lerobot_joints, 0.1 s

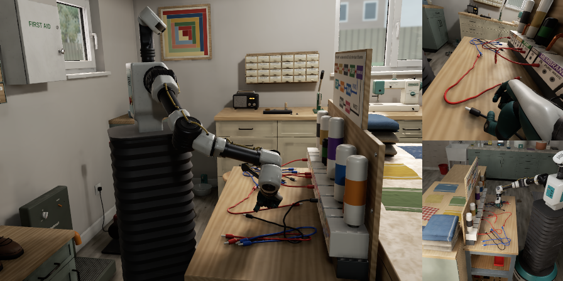R joints -4 61 65 110 -76 -63, 285 -507 41, -24 34 -91, 81 59 1, 11, tips 17 29 107, 18 66 108, 6 43 74, -10 40 66, -22 39 59. Torso joints 425. Base. Camera -276 -1624 593, 31 92 -22, 94 -33 -4
{"j1.pos": -4.1, "j2.pos": 60.5, "j3.pos": 64.6, "j4.pos": 109.9, "j5.pos": -76.5, "j6.pos": -62.7, "grip.pos": 11, "thumb_x.pos": 17.3, "thumb_y.pos": 28.8, "thumb_z.pos": 106.6, "index_x.pos": 17.9, "index_y.pos": 65.5, "index_z.pos": 107.9, "middle_x.pos": 6.1, "middle_y.pos": 43.4, "middle_z.pos": 74.4, "ring_x.pos": -9.9, "ring_y.pos": 39.9, "ring_z.pos": 66.4, "little_x.pos": -21.6, "little_y.pos": 39.1, "little_z.pos": 59.5, "t1.pos": 425.0, "forward.pos": 0.0, "left.pos": 0.0, "turn_left.pos": 0.0}

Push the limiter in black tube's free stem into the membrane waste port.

{"j1.pos": -6.3, "j2.pos": 60.3, "j3.pos": 65.2, "j4.pos": 110.8, "j5.pos": -74.5, "j6.pos": -63.9, "grip.pos": 11, "thumb_x.pos": 17.3, "thumb_y.pos": 28.7, "thumb_z.pos": 106.7, "index_x.pos": 17.8, "index_y.pos": 65.7, "index_z.pos": 108.0, "middle_x.pos": 5.8, "middle_y.pos": 43.5, "middle_z.pos": 74.5, "ring_x.pos": -10.1, "ring_y.pos": 40.0, "ring_z.pos": 66.6, "little_x.pos": -20.9, "little_y.pos": 39.1, "little_z.pos": 59.6, "t1.pos": 425.0, "forward.pos": 0.0, "left.pos": 0.0, "turn_left.pos": 0.0}
